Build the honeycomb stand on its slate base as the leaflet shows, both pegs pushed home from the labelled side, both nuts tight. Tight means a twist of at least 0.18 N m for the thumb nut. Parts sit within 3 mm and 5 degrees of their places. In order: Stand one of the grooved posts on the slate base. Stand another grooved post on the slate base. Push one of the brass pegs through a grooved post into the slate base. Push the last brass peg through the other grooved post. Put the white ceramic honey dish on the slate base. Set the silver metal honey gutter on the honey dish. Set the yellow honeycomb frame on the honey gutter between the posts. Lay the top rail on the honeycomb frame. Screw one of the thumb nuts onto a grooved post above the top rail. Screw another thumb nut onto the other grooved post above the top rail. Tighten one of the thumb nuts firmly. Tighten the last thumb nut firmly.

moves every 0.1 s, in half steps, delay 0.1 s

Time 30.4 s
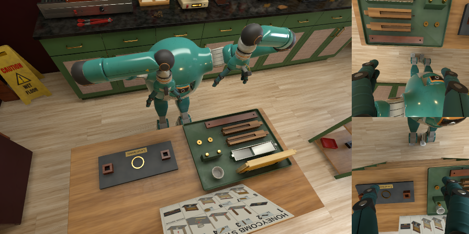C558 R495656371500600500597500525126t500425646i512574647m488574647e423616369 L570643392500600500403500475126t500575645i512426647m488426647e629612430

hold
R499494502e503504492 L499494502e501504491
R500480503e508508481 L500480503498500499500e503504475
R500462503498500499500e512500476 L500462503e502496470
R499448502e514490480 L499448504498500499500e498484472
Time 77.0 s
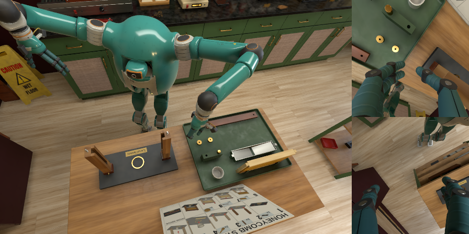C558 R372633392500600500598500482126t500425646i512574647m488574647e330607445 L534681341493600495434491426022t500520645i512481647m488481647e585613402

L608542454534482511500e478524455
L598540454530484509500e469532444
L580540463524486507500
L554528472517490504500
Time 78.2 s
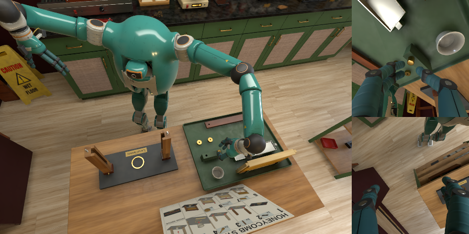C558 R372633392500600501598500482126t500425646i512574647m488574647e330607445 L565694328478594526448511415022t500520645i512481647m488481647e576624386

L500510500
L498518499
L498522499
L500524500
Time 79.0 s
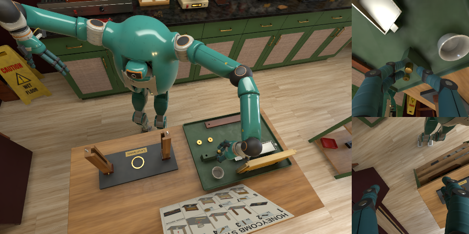C558 R372633392500600501598500482126t500425646i512574647m488574647e330607445 L565701328478594526448511415024t500521645i512480647m488480647e576627385

L500502500
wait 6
L499502502
hold
hold
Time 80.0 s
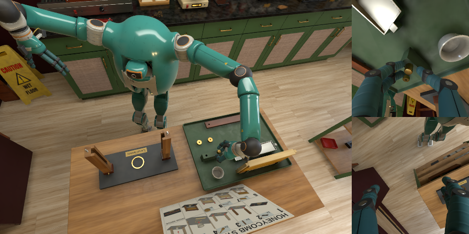C558 R372633392500600501598500482126t500425646i512574647m488574647e330607445 L565702328479594526448511415024t500521645i512480647m488480647e576627385

hold
Lt500495500i500505500m500505500
hold
Lt500495500m500505500
Lt500495500i500505500m500505500
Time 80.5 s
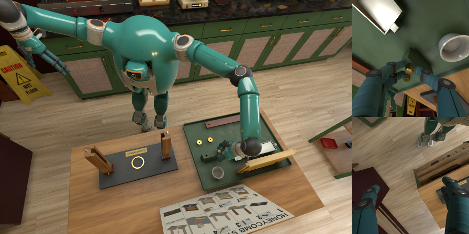C558 R372633392500600501598500482126t500425646i512574647m488574647e330607445 L565701328479594526448511415017t500517645i512481647m488484647e576627385

L498502499500500500500t500495500i500506500m500505500
Lt500495500m500505500
Lt500500499i500508499m500500499
L498504499t500500499m500500499
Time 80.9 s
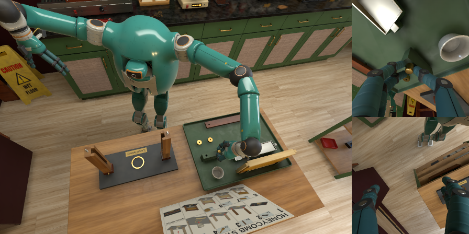C558 R372633392500600501598500482126t500425646i512574647m488574647e330607445 L565701328479594526448512415013t500514646i512482648m488487647e576627385

Li500509498
hold
Li500509499
hold
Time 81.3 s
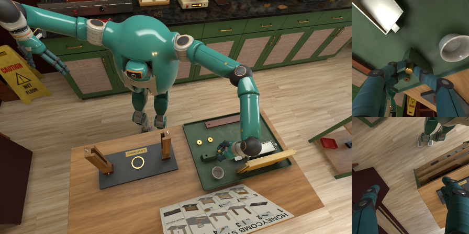C558 R372633392500600501598500482126t500425646i512574647m488574647e330607444 L565701328479594526448512415013t500515645i512483648m488486647e576627385

hold
Li500511498
hold
Li500511498
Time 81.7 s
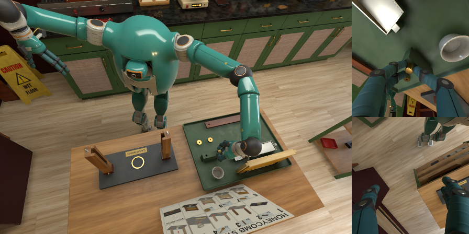C558 R372633392500600500598500482126t500425646i512574647m488574647e330607445 L566701328480594526448512415012t500515645i512484649m488486647e576627385

Li500509497
Lt500496499i500510496m500503499
Lt500492497i500513495m500506498
Lt500489496i500516494m500508497
Li500515494m500508497
Li500512495m500508497
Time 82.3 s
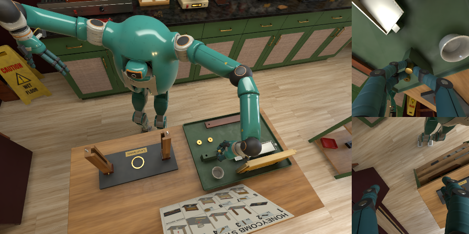C558 R372633392500600501598500482126t500425646i512574647m488574647e330607444 L565701328480594526448512415008t500513645i512487648m488487646e576627385

Li500510496
Li500510497
hold
L500500500
L500494500
L500480500
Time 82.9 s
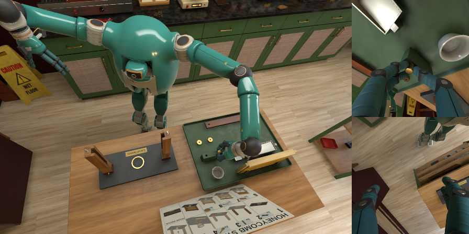C558 R372633392500600500598500482126t500425646i512574647m488574647e330607445 L565701328479594526448512415007t500513645i512488647m488488646e576627385

L500464500
L497452500
L497444500
L492446501494502498500
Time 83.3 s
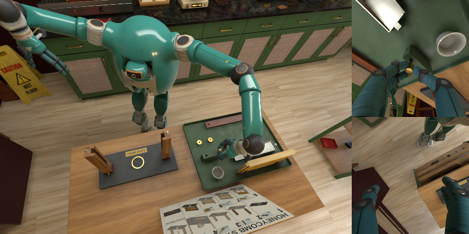C558 R372633392500600500598500482126t500425646i512574647m488574647e331607445 L565694328479594526448511415007t500513645i512488648m488489646e576624386

L478456507487506494500
L460472516478512490500
L444490524469518485500
L434502527464520482500
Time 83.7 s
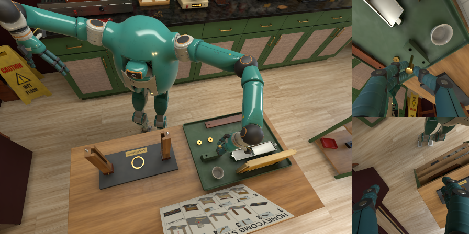C558 R372633392500600501598500482126t500425646i512574647m488574647e331607445 L561685329484597517444506417007t500513645i512489648m488489646e580618393

L423510529461524480500
L414518532457526475500t500489495i500508497e516482533
L405524538453528470500
L393526542450532463500
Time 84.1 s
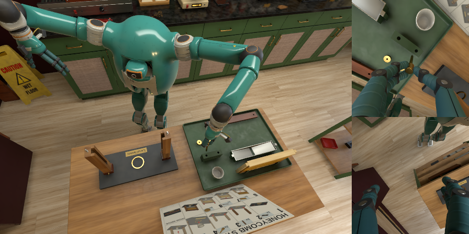C558 R372633392500600501598500482126t500425646i512574647m488574647e331606445 L545687335501599489431493428007t500513645i512489648m488489646e586614403

L387534546451534456500
L391532541452530454500
L400532535453526455500
L409534529459522457500
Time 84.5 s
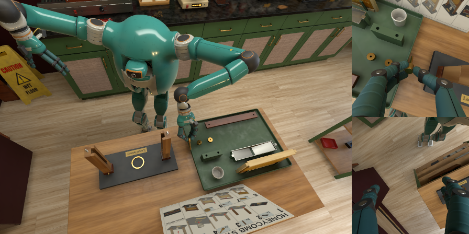C558 R372633392500600501598500482126t500425646i512574647m488574647e331606445 L523693343523585452414495450007t500513645i512488648m488489646e577616390

L418538526464518458500e334568381
L425542523467514457500e325578405
L435542520471512461500e318556436
L443538519475510466500e302512469
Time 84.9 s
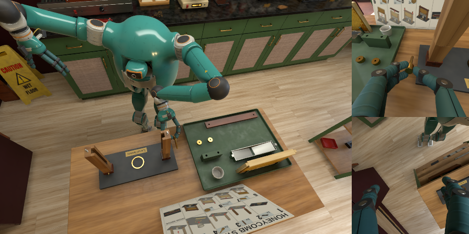C558 R372634391500600501598500482126t500425646i512574647m488574647e330607444 L506701349537558428408511462007t500513645i512488648m488489646e544630365

L454536514479508468500e305498493
L463530511482504473500e342508509
L473522508488502482500e395514514
L486510502e452506510
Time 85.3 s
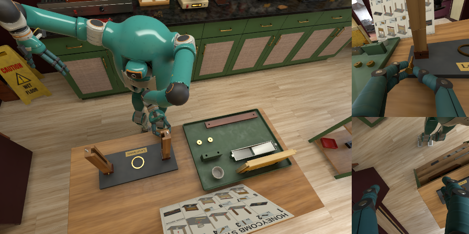C558 R372633392500600501598500482126t500425646i512574647m488574647e330607444 L495708352543536417410526464007t500513645i512488648m488489646e506633362

L497504500500500497500
hold
hold
L493500500500502500500e489498505
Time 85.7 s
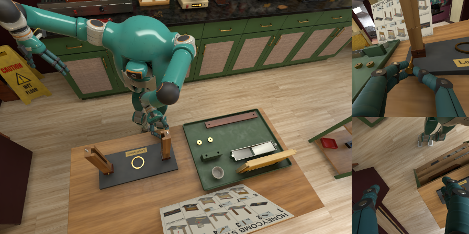C558 R372633392500600500598500482126t500425646i512574647m488574647e330607444 L494709352544532416411529464007t500513645i512488648m488489646e499633363

L488502496497504500500e477496508
L486502492494504501500e471496509
L487504491494504501500e473496508
L491502489e478492507
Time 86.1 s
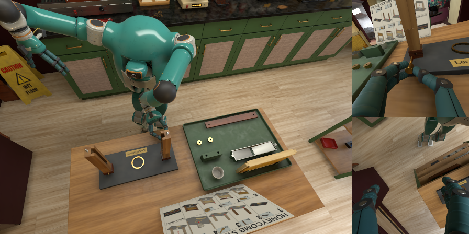C558 R372633392500600501598500482126t500425646i512574647m488574647e330607444 L492709351543530415410528465007t500513645i512488648m488489646e495633365

L496500488e485488507
L502502487e488486506
L504502488e489488505
L504502491e495494504
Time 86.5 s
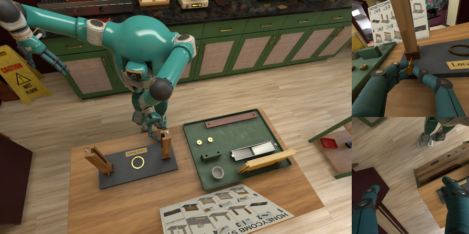C558 R372633392500600500598500482126t500425646i512574647m488574647e330607445 L491710349542529414410527466007t500513645i512488648m488489646e492630366

L502500494
L501498496
hold
L500500500
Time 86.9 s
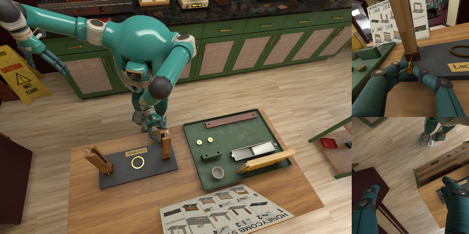C558 R372633392500600501598500482126t500425646i512574647m488574647e331607445 L491710347542529414410527466007t500513645i512488648m488489646e491629366

hold
L500500500
L501502496i500507498m500507497
L504502488
L505504482
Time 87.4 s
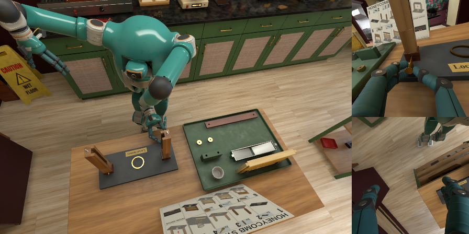C558 R372633392500600501598500482126t500425646i512574647m488574647e330607445 L492710346542529414410527466007t500513645i512488648m488489646e491629366

L506506477498500499500
L508506474500500500500
L507504473503500500500
L507502473
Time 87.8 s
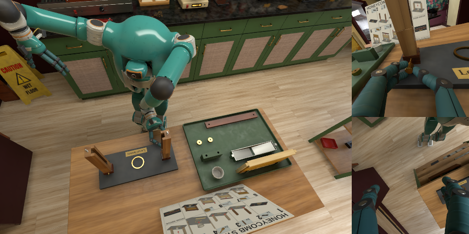C558 R372633392500600501598500482126t500425646i512574647m488574647e330607445 L493711341542528414410527465007t500513645i512488648m488488646e493629366

L507502476502502501500
L507502480
L504502483
hold
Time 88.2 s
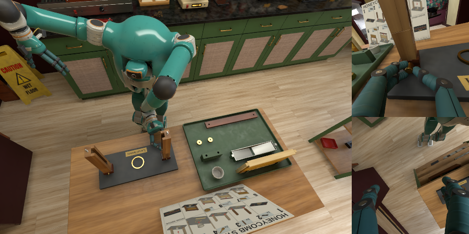C558 R372633392500600501598500482126t500425646i512574647m488574647e330607445 L494712337541529414410527466007t500513645i512488648m488488646e496627365

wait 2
Lt500492497i500506499m500506498
L499500494500500500500t500497499i500502500m500502499
Lt500501500i500499500m500499500
Lt500502500i500498500m500498500
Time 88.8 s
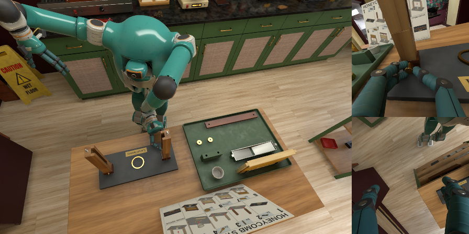C558 R372633392500600500598500482126t500425646i512574647m488574647e330607445 L494712337541529414410527466008t500513645i512488648m488488646e496627365

Lt500503500i500496500m500497500
Lt500504500i500495500m500496500
L502500497t500505500i500492500m500494500
Lt500503500i500492500
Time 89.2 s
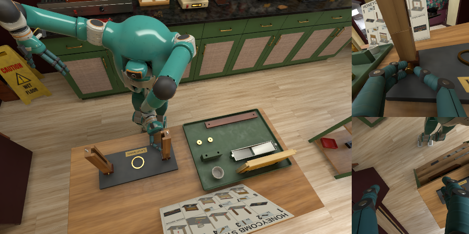C558 R372633392500600500598500482126t500425646i512574647m488574647e330607445 L494712336541529414410527466014t500516645i512486647m488485646e496627365

Lt500504501i500493500m500498501
Li500499500
Lt500504501i500502500
Lt500504501
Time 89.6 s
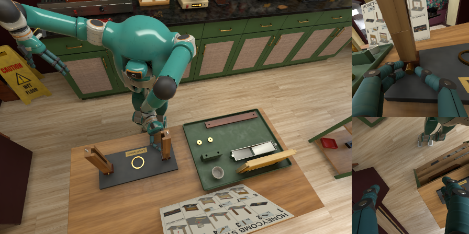C558 R372633392500600500598500482126t500425646i512574647m488574647e331607445 L494712336541529414410527466021t500518645i512478647m488481647e496627365

Lt500505501m500500499
L500500497
hold
Lt500501501
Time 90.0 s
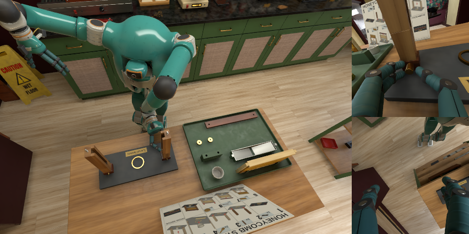C558 R372633392500600501598500482126t500425646i512574647m488574647e330607445 L494712336541529414410527466023t500521645i512481647m488481646e496627365

Lt500498500
L500500500t500507500i500490500m500490501
L499500504t500516499i500479499m500482500
L496498512t500521499i500471498m500478500
L494492523t500516500i500483500
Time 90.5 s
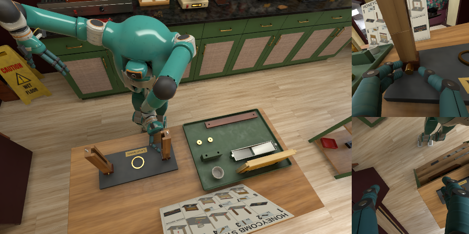C558 R372633392500600501598500482126t500425646i512574647m488574647e330607445 L494712336541529414410527466038t500529646i512472647m488473647e496627365

L495482531502500501500t500513500i500494500
L502472536503500502500t500508500
L522464538508500506500t500502500
L550462537516500509500t500499500
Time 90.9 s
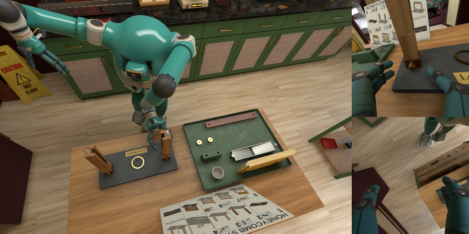C558 R372633392500600501598500482126t500425646i512574647m488574647e330607444 L494708342541531414410527466071t500546645i512456646m488458646e495625365

L579464526522498513500t500498500
L599468508529498518500
L597474487531498522500t500499500e655398533
L585478466529498521500e660410554
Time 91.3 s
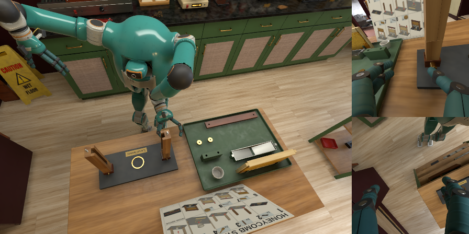C558 R372633392501600501598500482126t500425646i512574647m488574647e330607445 L509701348538547420407523470070t500545645i512457646m488458646e515609366

L572480450529498518500e672442569
L571480430529498518500e681474583
L575480411531498519500e666504587
L579482401534498521500e636530578
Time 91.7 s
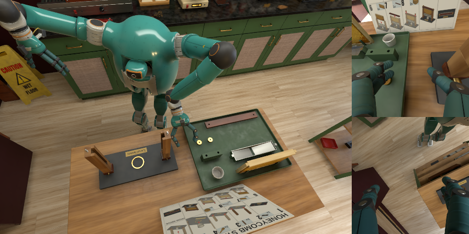C558 R372633392501600500598499482126t500425646i512574647m488574647e330606445 L525696337531568433405516473070t500545645i512457646m488458646e551596380

Re500500497 L581482398534500521500e597544556
Re498500499 L585492406534500521500e563552529
Re498500499 L589508418534498521500e537558504
L588526437532498520500e513552485
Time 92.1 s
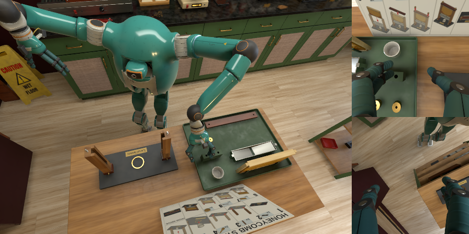C558 R372633392500600500598500482126t500425646i512574647m488574647e330607444 L542694317520586453404508474070t500545645i512457646m488458646e573604392

L582538452529500518500
L563534469521500512500
L544528482514500508500
L523514492507500505500
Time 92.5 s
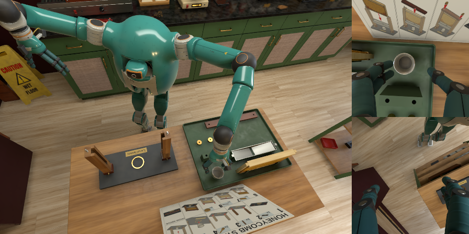C558 R372633392500600501598500482126t500425646i512574647m488574647e331607445 L559701306509596473404501473070t500545645i512457646m488458646e574613387

hold
hold
hold
L502506501501500498500
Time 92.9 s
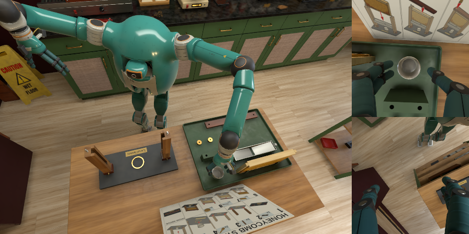C558 R372633392500600500598500482126t500425646i512574647m488574647e331606445 L562703305507597476404500473070t500545645i512457646m488458646e573616386

L502514501
L500522500
L500526500
L500526500
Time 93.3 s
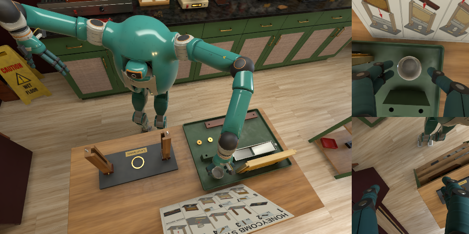C558 R372633392500600501598500482126t500425646i512574647m488574647e331607445 L562705305507597477404501473070t500545645i512457646m488458646e573617385

L502526501
L500520500
L498512499
L500506500
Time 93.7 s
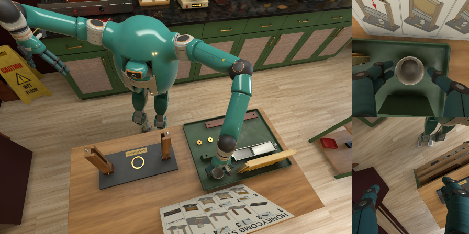C558 R372633392500600501598500482126t500425646i512574647m488574647e331607445 L562711305507597476404501473070t500545645i512457646m488458646e572619384

hold
hold
L500500500
Lt500496500i500504500m500504500
Lt500488500i500512500m500512500
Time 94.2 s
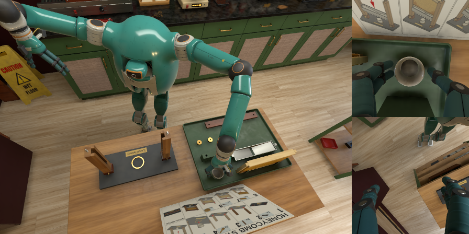C558 R372633392500600501598500482126t500425646i512574647m488574647e331606445 L562711305507597476404501473070t500544645i512457646m488458646e572619384

Lt500488500i500512500m500512500
Lt500488500i500512500m500512500
Lt500489500i500512500m500511500
Lt500495499i500503499m500503499
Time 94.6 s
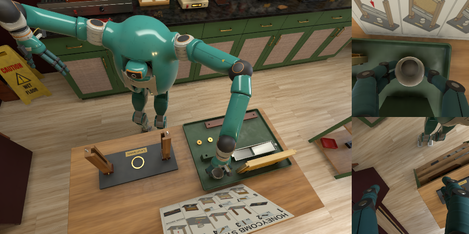C558 R372633392500600501598500482126t500425646i512574647m488574647e331607445 L562711305507597476404501473048t500534646i512468647m488469647e572619384

Lt500489497i500507498m500507498
Lt500483495i500511497m500511497
Lm500512497
Lt500483495i500514497m500515497
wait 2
L500492500
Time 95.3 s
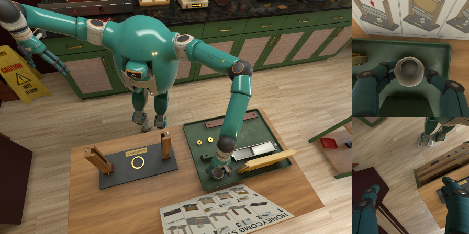C558 R372633392500600501598500482126t500425646i512574647m488574647e331607445 L562711305507597476404501473046t500532645i512468647m488468647e572619384

L500482500
L500468500
L500458500
L497446500
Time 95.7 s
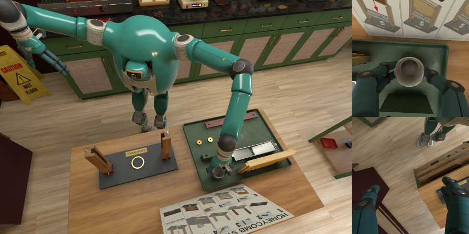C558 R372633392500600501598500482126t500425646i512574647m488574647e331607445 L562708305507597476404501473046t500532645i512468647m488468647e573618385

L495442504
L484446513
L469456527e506470519
L448468547
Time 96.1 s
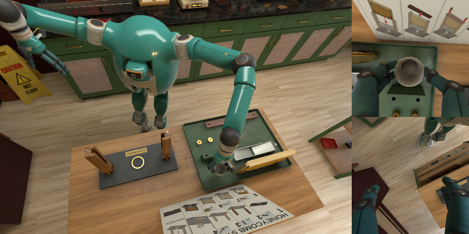C558 R372633392500600501598500482126t500425646i512574647m488574647e331606445 L560696306507597476404501473046t500532645i512468647m488468647e575613388

L429478563
L416484575
L411488579
L407492581e497480508
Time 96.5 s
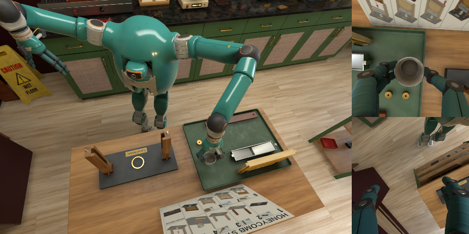C558 R372633392500600501598500482126t500425646i512574647m488574647e330607445 L546691319508597476404501473046t500532645i512468647m488468647e577608394

L403494579e487478498
L403498576e476478486
L401502572
L399510568
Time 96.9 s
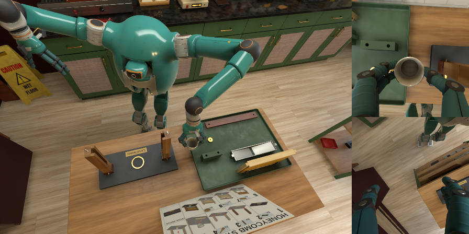C558 R372633392500600500598500482126t500425646i512574647m488574647e331607445 L526689336508597476404501473046t500532645i512468647m488468647e575603394

L394510560
L394510548
L392510529e405480443
L390506504
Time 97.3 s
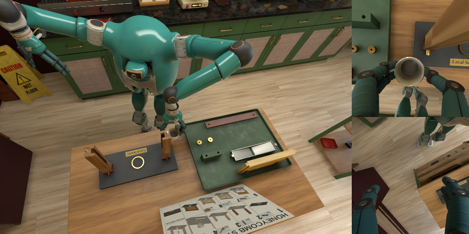C558 R372633392500600501598500482126t500425646i512574647m488574647e330607444 L504691349508597476404501473046t500532645i512468647m488468647e563600385

L389504481
L396506457500500500500
L408510436
L425516418
